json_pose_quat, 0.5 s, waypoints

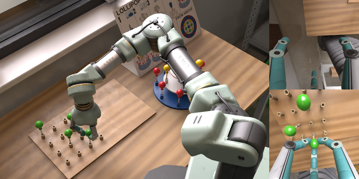R 466 -301 854, 0 0 -100, -93 -36 0, 20, tips 0 -18 146, 16 9 146, -16 9 146. L 415 181 1103, 0 0 -100, 0 -100 0, 142, tips 0 82 147, 71 -41 147, -71 -41 147. Base. Camera 87 348 1887, 21 -64 -74, -95 -31 0
{"right": {"position": [0.466, -0.301, 0.854], "rotation": [0.001, 0.824, -0.566, 0.000], "gripper": 0.020, "thumb": [0.000, -0.018, 0.146], "index": [0.016, 0.009, 0.146], "middle": [-0.016, 0.009, 0.146]}, "left": {"position": [0.415, 0.181, 1.103], "rotation": [0.000, -1.000, 0.000, 0.001], "gripper": 0.142, "thumb": [0.000, 0.082, 0.147], "index": [0.071, -0.041, 0.147], "middle": [-0.071, -0.041, 0.147]}, "base": [0.000, 0.000, 0.000]}

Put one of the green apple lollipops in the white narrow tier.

{"right": {"position": [0.458, -0.314, 0.908], "gripper": 0.005, "thumb": [0.000, -0.011, 0.143], "index": [0.005, 0.003, 0.141], "middle": [-0.006, 0.003, 0.141]}, "left": {"position": [0.414, 0.181, 1.103]}, "base": [0.000, 0.000, 0.001]}
